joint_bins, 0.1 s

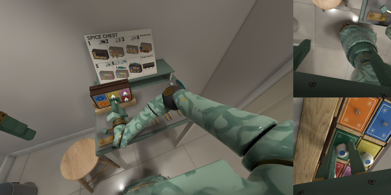R joints 79 -6 -128 84 26 -119 -138, 541 59 896, 100 8 0, -5 57 82, 22. L joints 147 69 -109 136 161 -119 106, 307 275 1125, 0 0 -100, 0 -100 0, 110. Torso joints 312. Base. Head -16 48. Camera 152 -21 1346, 64 -18 -74, -27 -96 0

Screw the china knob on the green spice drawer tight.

127 128 129 128 127 128 131 43 128 128 128 128 128 128 128 255 128 128 128 128 128 128
